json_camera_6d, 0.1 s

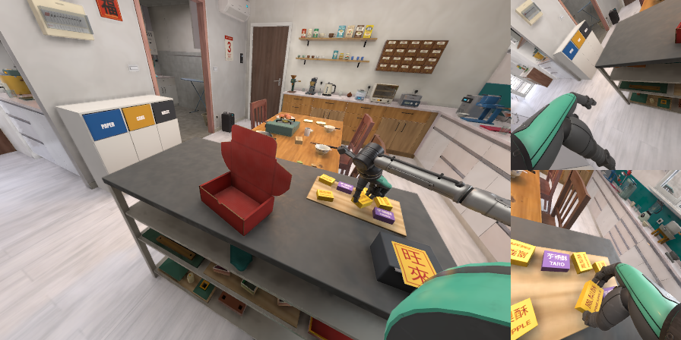R 403 102 636, -5 85 53, 92 -16 35, 54, tips 15 12 124, 24 81 125, 6 81 125, -10 42 56, -22 41 51. L -480 131 223, -5 85 53, 42 50 -76, 96, tips 15 12 123, 23 -106 124, 6 -106 125, -10 -40 66, -22 -39 60. Base. Head -25 25. Camera 463, 6 -85 -53
{"right": {"position": [0.403, 0.102, 0.636], "rotation": [-0.380, -0.502, 0.777, 0.924, -0.165, 0.346], "gripper": 0.054, "thumb": [0.015, 0.012, 0.124], "index": [0.024, 0.081, 0.125], "middle": [0.006, 0.081, 0.125], "ring": [-0.010, 0.042, 0.056], "little": [-0.022, 0.041, 0.051]}, "left": {"position": [-0.480, 0.131, 0.223], "rotation": [0.906, -0.179, 0.383, 0.419, 0.497, -0.759], "gripper": 0.096, "thumb": [0.015, 0.012, 0.123], "index": [0.023, -0.106, 0.124], "middle": [0.006, -0.106, 0.125], "ring": [-0.010, -0.040, 0.066], "little": [-0.022, -0.039, 0.060]}, "base": [0.000, 0.000, 0.000], "head": [-0.437, 0.437]}

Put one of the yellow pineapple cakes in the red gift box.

{"right": {"position": [0.402, 0.101, 0.633], "rotation": [-0.380, -0.502, 0.777, 0.924, -0.165, 0.346], "gripper": 0.039, "thumb": [0.016, 0.024, 0.123], "index": [0.023, 0.074, 0.125], "middle": [0.006, 0.077, 0.124], "ring": [-0.010, 0.043, 0.056], "little": [-0.022, 0.042, 0.051]}, "left": {"position": [-0.480, 0.131, 0.223], "rotation": [0.906, -0.179, 0.383, 0.419, 0.498, -0.759], "gripper": 0.096, "thumb": [0.015, 0.012, 0.123], "index": [0.023, -0.106, 0.124], "middle": [0.006, -0.106, 0.125], "ring": [-0.010, -0.040, 0.066], "little": [-0.021, -0.038, 0.060]}, "base": [0.000, 0.000, 0.000], "head": [-0.436, 0.437]}
